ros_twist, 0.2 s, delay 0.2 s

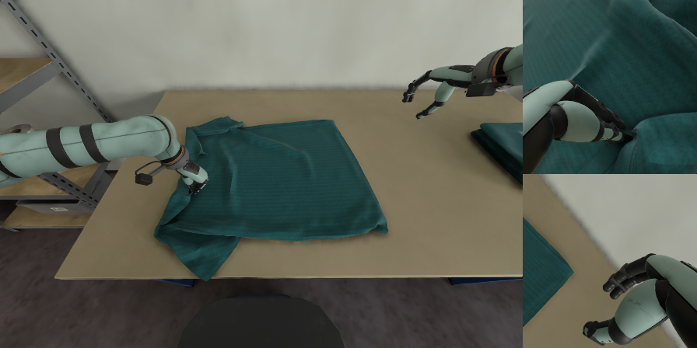R 576 -366 222, 17 3 -99, 97 17 17, 41, tips 13 13 104, 17 66 105, 4 66 105. L 464 197 23, -3 37 -93, -8 92 37, 0, tips 11 -38 105, 19 -44 106, 4 -36 103. Base. Head 0 40. Camera 200 -1 461, 59 0 -81, 0 -100 0

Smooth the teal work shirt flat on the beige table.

right_twist: {linear: {x: 0.000, y: 0.000, z: 0.000}, angular: {x: 0.00, y: 0.00, z: 0.00}}
right_gripper: {position: 0.040}
right_thumb: {thumb_x: 0.000, thumb_y: 0.000, thumb_z: 0.000}
right_index: {index_x: 0.000, index_y: 0.000, index_z: 0.000}
right_middle: {middle_x: 0.000, middle_y: 0.000, middle_z: 0.000}
left_twist: {linear: {x: 0.000, y: 0.004, z: 0.030}, angular: {x: -0.08, y: 0.01, z: 0.00}}
left_gripper: {position: 0.000}
left_thumb: {thumb_x: 0.000, thumb_y: 0.000, thumb_z: 0.000}
left_index: {index_x: 0.000, index_y: 0.000, index_z: 0.000}
left_middle: {middle_x: 0.000, middle_y: 0.000, middle_z: 0.000}
cmd_vel: {linear: {x: 0.000, y: 0.000}, angular: {z: 0.00}}
head: {pan: 0.00, tilt: 0.00}
